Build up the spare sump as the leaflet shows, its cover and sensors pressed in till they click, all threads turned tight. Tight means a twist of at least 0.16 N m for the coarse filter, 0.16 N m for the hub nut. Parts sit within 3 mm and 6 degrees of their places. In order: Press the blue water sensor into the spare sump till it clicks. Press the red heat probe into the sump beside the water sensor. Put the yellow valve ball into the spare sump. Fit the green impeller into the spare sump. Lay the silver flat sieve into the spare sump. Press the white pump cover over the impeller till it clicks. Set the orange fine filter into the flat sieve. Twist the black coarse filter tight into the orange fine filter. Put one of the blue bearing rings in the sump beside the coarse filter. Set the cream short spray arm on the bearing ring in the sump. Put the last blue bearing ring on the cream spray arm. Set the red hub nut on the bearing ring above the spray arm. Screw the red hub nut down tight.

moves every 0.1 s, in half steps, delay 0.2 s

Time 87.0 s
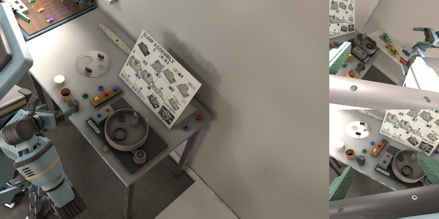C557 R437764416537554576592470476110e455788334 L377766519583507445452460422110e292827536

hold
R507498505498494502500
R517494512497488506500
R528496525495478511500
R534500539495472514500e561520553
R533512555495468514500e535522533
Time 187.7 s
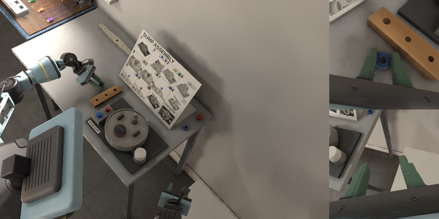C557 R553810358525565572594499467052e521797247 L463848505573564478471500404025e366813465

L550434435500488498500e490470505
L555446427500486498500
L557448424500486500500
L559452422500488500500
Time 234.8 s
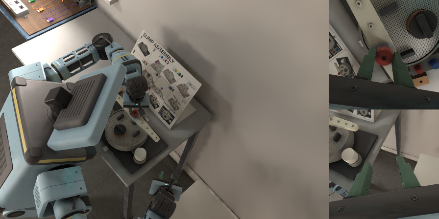C557 R543807370519565574597500476043e486793272 L507820448499600499403500524029e469782512

L500500502502612498500e494484503
L500500502502612500500
L500500502502612500500e500500500
L500500502502612500500
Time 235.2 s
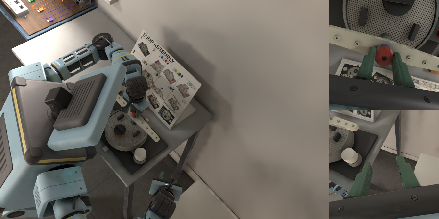C557 R543807370519565574597500476043e486794272 L507820448500600500444500583029e469782512

L500500502502612500500e498494500
L500500502502612500500e496488502
L500500502502612500500
L500500502502604500510
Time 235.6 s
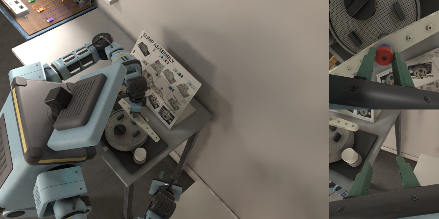C557 R543807370518565574597500476043e486793272 L507820448500600499533501594029e469781513

L500500502502566500509
L500500500502526500500
hold
L500500500502492500500
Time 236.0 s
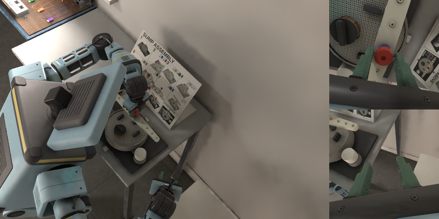C557 R543808370518565574597500476043e486793272 L507820449500600499574501567038e469783512

L500500500500454500500e498488502
L500500500500412500500
L500500500500392498500
L500500500498388498500e494484503
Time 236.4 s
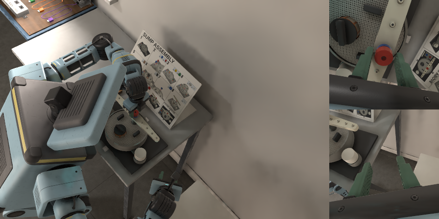C557 R543807370519565574597500476043e486793272 L507820448500600500558500582038e469781512

L500500500498390500500
L500500500498390500500e496480498
L500500500500388500500
L500500500500388498500
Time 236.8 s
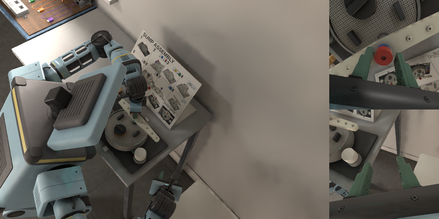C557 R543807370519565574597500476043e486793272 L507820448500600500470500595038e468778512

L502500500498390498500e494482501
L500500500498388498500
L500500500498388500500
L500500500498390500500e494480499
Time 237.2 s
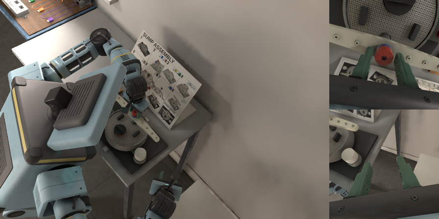C557 R543807370519565574597500476043e486793272 L507820448500600500414500552038e467774513

L500500500500388500500
L500498500500388500500
L500500500500390498500e494478497
L500500500500390498500
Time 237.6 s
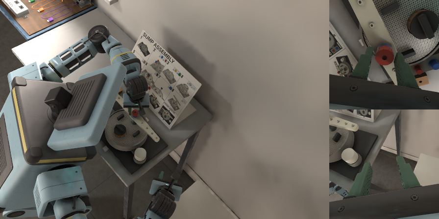C557 R543807370519565574597500476043e486794272 L507820448499600500404499472038e466770512

L500500500498390498500e490472497
L500500500498390498500
L500500500500388500500
L500500500500388500500
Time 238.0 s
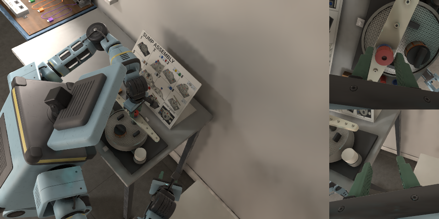C557 R543807370519565574597500476043e486793272 L507820448500600500464500407038e464764511

L500500500498390498500e489472493
L500500500498390498500
L500500500500388500500
L500500500500388500500
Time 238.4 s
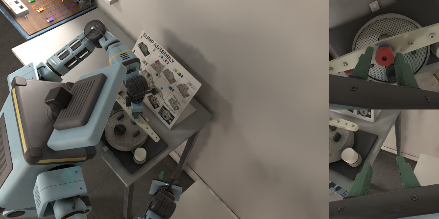C557 R543808370518565574597500476043e486794272 L507820449500600500534500406038e462759510

L500500500500390498500e489466485
L498500500500388498500
L498500500498388498500
L500500500498396500500
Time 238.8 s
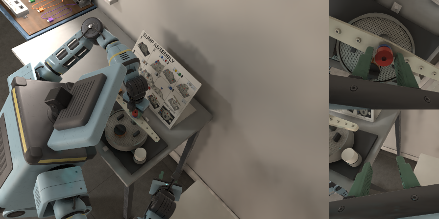C557 R543807370519565574597500476043e486794272 L507820448500600500592500461038e460752507

L500500500500434500500
L500500500500476500500
L500500500
L500500500500500500485
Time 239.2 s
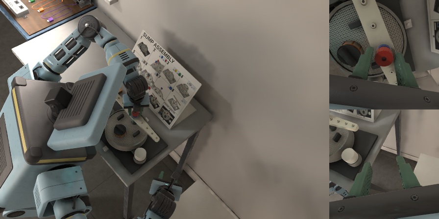C557 R543807370519565574597500476043e486794272 L507820448500600500598500521038e459749505

hold
hold
hold
hold
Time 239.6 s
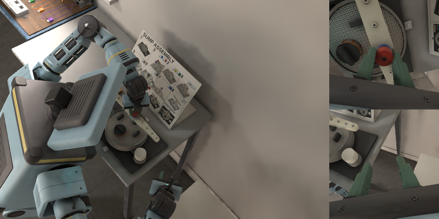C557 R543807370518565574597500476043e486794272 L507820448500600500598500521028e459749505

hold
L500500500500546500500e502506504
L500500500500590500500
L500500500500606502500
L500500500502608502500
L500500500502608500500
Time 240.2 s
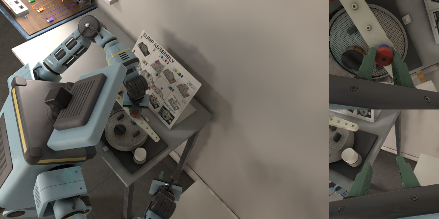C557 R543807370519565574597500476043e486793272 L507820448500600500598500479028e460753507

L500500500502610502500
L498500500502608502500
L498500500502608502500e509524507
L498500500502608502500
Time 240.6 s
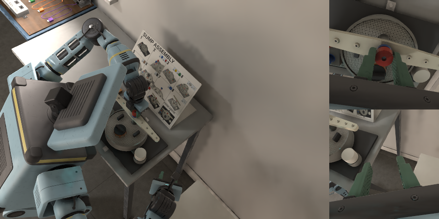C557 R543807370519565574597500476043e486793272 L507820448500600500553500415028e462760510

L498500500502608502500
L498500500502608502500e508520503
L498500502502608502500
L498500502502610502500
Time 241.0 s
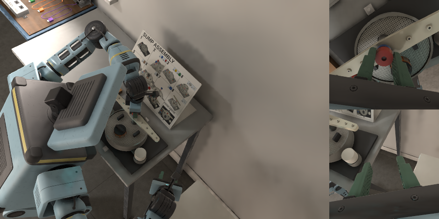C557 R543807370519565574597500476043e486793272 L507821448500600499477499403028e464765511

L498500502504608502500
L498500502504608500500
L498500502502608500500e504514502
L500500502502610500500
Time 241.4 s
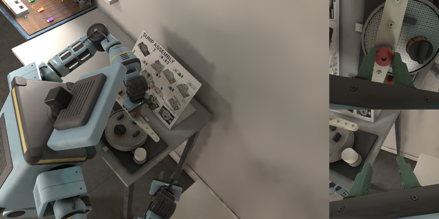C557 R543807370518565574597500476043e486793272 L507821448500600499414500449028e466770512

L500500504504608500500
L500500504502608500500
L500500504502608500500
L500500504502608500500
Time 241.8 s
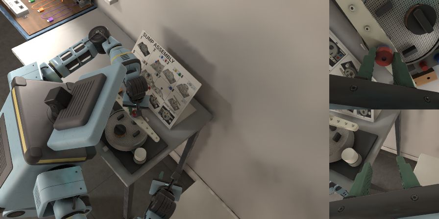C557 R543807370519565574597500476043e486793272 L507821448500600499404500527028e467774513

L500500504502608500500e504508498
L502500502502608500500
L502500502502608500500
L502500502502608500500
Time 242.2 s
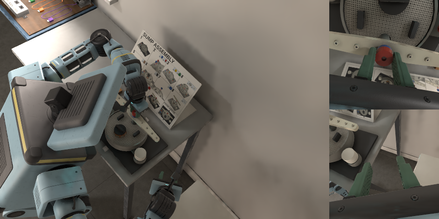C557 R543807370519565574597500476043e486794272 L507821448499600499452500588028e468778513

L502500502502610498500
L502500502502610498500
L502500502502600500510e502508500
L502500502502564500500
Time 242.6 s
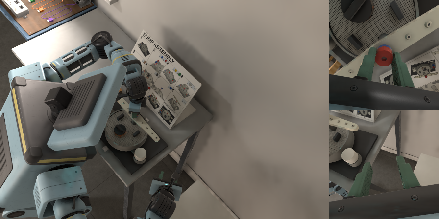C557 R543807370519565574597500476043e486794272 L507821448500600499530501595028e469782513

hold
L500500498
L500500498500492500500
L500500500500454500500
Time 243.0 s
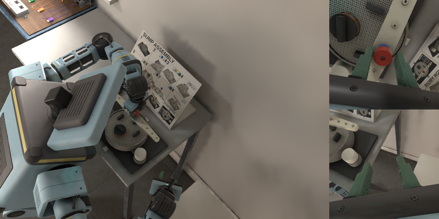C557 R543807370518565574597500476043e486793272 L507821449500600500564500577038e469782512

L500500500500414498500
L500500500500392498500e494482503
L500500500498390500500
L500500500498390500500
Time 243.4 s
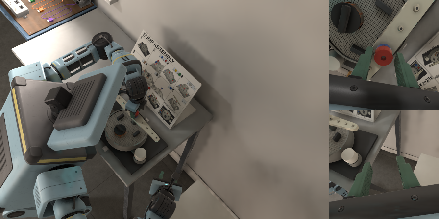C557 R543807370519565574597500476043e486793272 L507821448500600500516500599038e469780512

L500500500500388500500e494484503
L500498500500388498500
L500500500498388498500e492476501
L500500500498388500500
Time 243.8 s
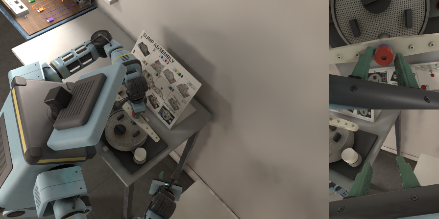C557 R543808370518565574597500476043e486793272 L507821448500600500447500585038e468777512

L500500500498388500500
L500500500500390500500
L500500500500390498500
L500500500500390498500e492476499
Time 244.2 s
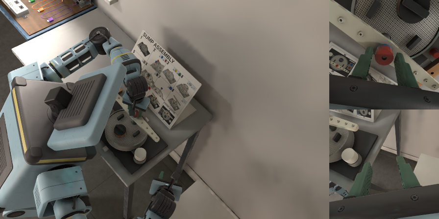C557 R543807370519565574597500476043e486794272 L507821448500600500402500518038e466773512

L498500500498388498500
L500498500498388498500
L500500500498390500500e493476495
L500500500498388500500
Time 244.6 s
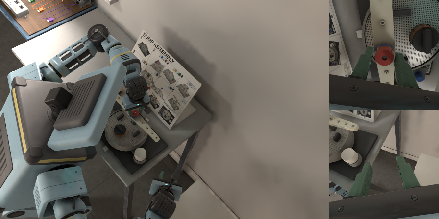C557 R543807370519565574597500476043e486794272 L507821448500600500419500441038e465768512

L500500500500388498500
L500500500500390500500e493474493
L500500500500390500500
L500500500500388498500
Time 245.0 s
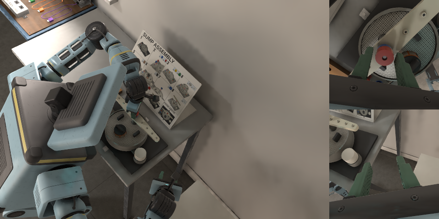C557 R543807370519565574597500476043e486793272 L507821448500600500488500401038e463763511

L500500500500388498500e491474491
L500500500498390498500
L500500500498390500500e489468487
L500500500498390500500
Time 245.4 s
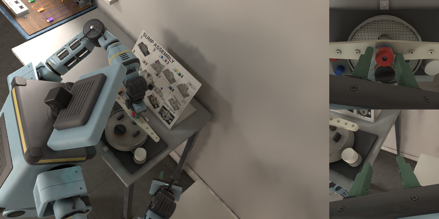C557 R543807370518565574597500476043e486794272 L507821449500600500573500431038e461757509

L500500500500388498500
L500500500500388498500
L500500500500396500500
L500500500500436500500
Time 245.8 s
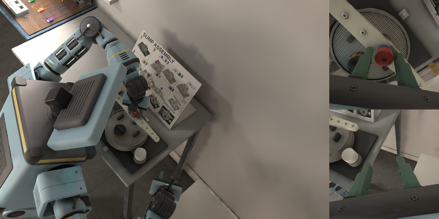C557 R543807370519565574597500476043e486793272 L507821448500600500600500496038e459751506

L500500500500476500500
L500500500
L500500500500500500484
hold
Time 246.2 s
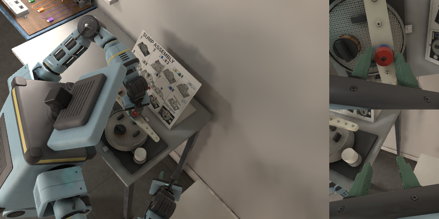C557 R543807370519565574597500476043e486793272 L507821448500600500593500535038e459749504

hold
hold
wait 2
L500500500500546500500
L500500500500592500500e507522513
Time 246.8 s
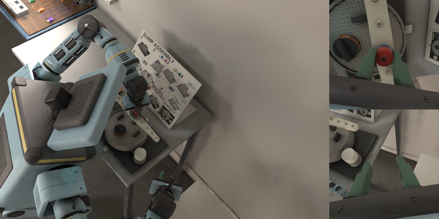C557 R543807370519565574597500476043e486793272 L507821448500600500594500535029e459749504

L500500500500610502500
L500500500500610502500
L500500500500610502500
L500500500502612502500
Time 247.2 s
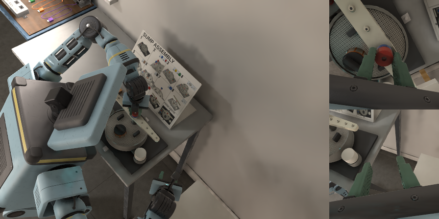C557 R543807370519565574597500476043e486794272 L507821448500600500593500464029e461754508

L500500500502612502500e509524509
L500500500502612502500
L498500500502612502500
L498500500502610502500
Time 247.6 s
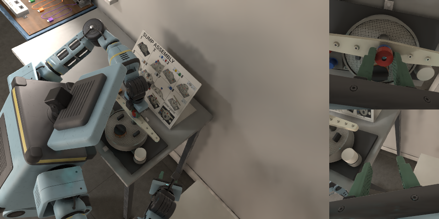C557 R543807370519565574597500476043e486793272 L507821448500600500546500411029e463761510

L498500500502612502500
L498500502502610502500e506520503
L498500502502612502500
L498500502502610500500
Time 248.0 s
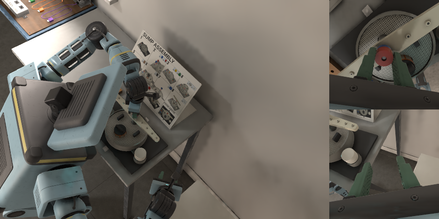C557 R543807370518565574597500476043e486794272 L507821448500600500466500406029e464766512

L498500502502612500500
L500500502502612500500e506518501
L500500502502612500500
L500500502502610500500
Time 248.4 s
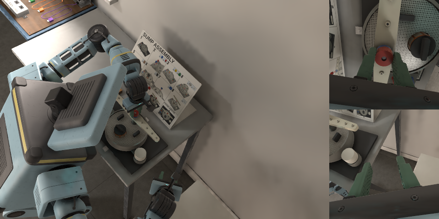C557 R543807370519565574597500476043e486794272 L507821448500600499408500461029e466771512

L500500502502610500500
L500500504502612500500e504512500
L500500504502612500500
L500500504502612500500
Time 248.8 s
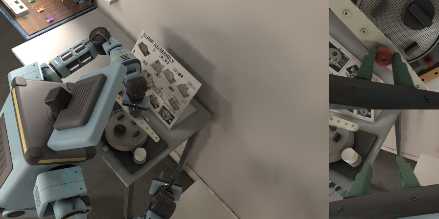C557 R543807370519565574597500476043e486794272 L507821448500600499413500550029e467775513

L502500502502612500500
L502500502504610500500
L502500502502610500500e504508498
L502500502502612500500
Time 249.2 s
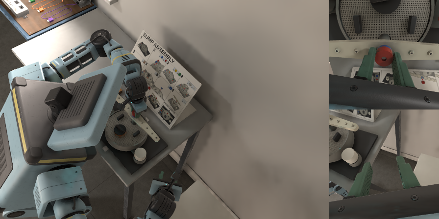C557 R543807370519565574597500476043e486794272 L507821448500600499477501597029e468780513

L502500502502610500500
L502500502502604500510
L502500502502566498509
hold
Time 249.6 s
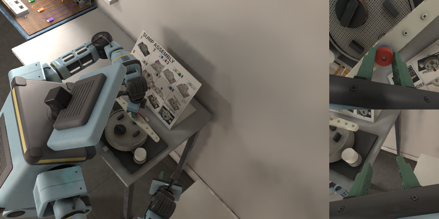C557 R543807370518565574597500476043e486793272 L507821448499600499547501588029e469783513

L500500498502504500500
L500500498500494500500
L500500500500456500500
L500500500500418500500e496484500
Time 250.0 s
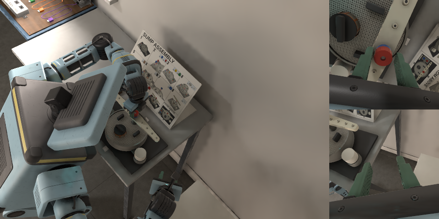C557 R543807370519565574597500476043e486793272 L507821448500600500563500578038e469783512

L500500500500400500500
L500500500498396500500
L500500500498394498500
L500500500500396498500e494484503
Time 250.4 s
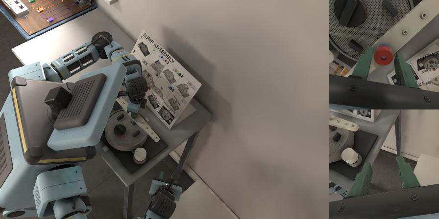C557 R543807370519565574597500476043e486794272 L507821448500600500509500600038e468780513

L500500500500396500500
L500500500498396500500e494480501
L500498500498396500500
L500498500500396498500
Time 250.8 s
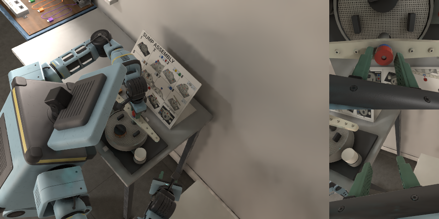C557 R543807370519565574597500476043e486794272 L507821448500600500437500578038e468777513

L500500500500394498500
L498500500498396500500e492478501
L500500500498396500500
L500500500500396498500
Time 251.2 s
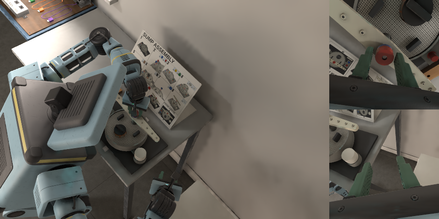C557 R543807370519565574597500476043e486793272 L507821448500600500401500512038e466773512

L500502500500396498500
L500500500498396498500e492478499
L500500500498396500500
L500498500498394500500
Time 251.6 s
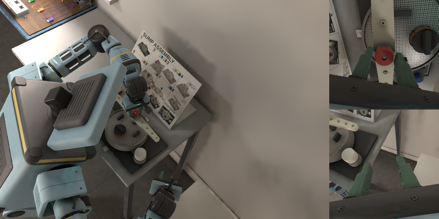C557 R543807370518565574597500476043e486793272 L507821448500600500426500432038e465769512

L500500500500396500500
L500500500500404498500e491472493
L500500500500440498500
L500498500500476500500
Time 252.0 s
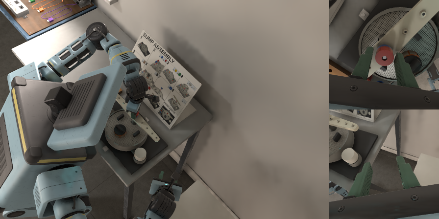C557 R543807370519565574597500476043e486793272 L507821448500600500484500401038e464764511

L500500500
L500500500500500500485
hold
hold
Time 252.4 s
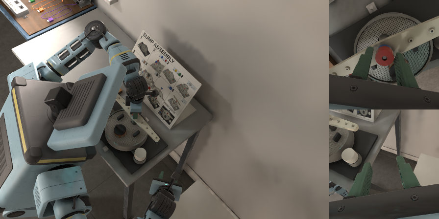C557 R543807370519565574597500476043e486794272 L507821448500600500504500400037e463763511

hold
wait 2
L500500502500540500500
L500500502500580500500
L500500502502596500500
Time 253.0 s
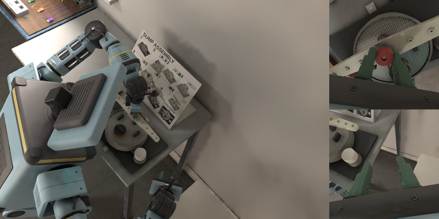C557 R543807370519565574597500476043e486794272 L507821448500600500492500400029e464764511

L500500502502596502500
L500500502502596502500
L500500502502596500500e504516504
L500500502502598500500
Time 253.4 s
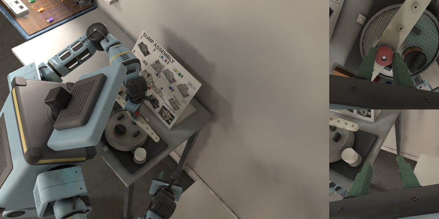C557 R543807370519565574597500476043e486794272 L507821448500600500436500423029e465769512

L500500502502598500500
L500500502502596500500
L500500502502596500500
L500500502502598500500e504512500
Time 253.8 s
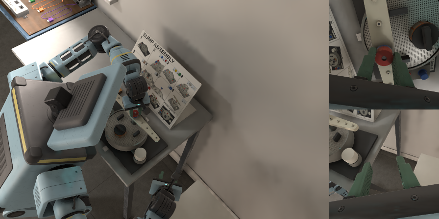C557 R543807370518565574597500476043e486793272 L507821448500600500401500484029e466773513

L500500502502594500500
L500500502502582500500
L500500502502568500500
L500500502502552500500
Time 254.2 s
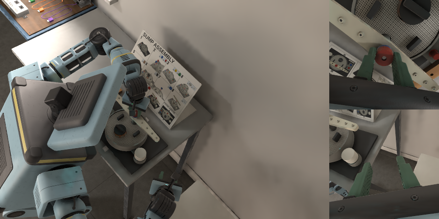C557 R543807370519565574597500476043e486794272 L507821448500600500414500551029e467776513

L500500502502540500500
L500500502502536502500
L500500502502536502500
L500500502502536500500
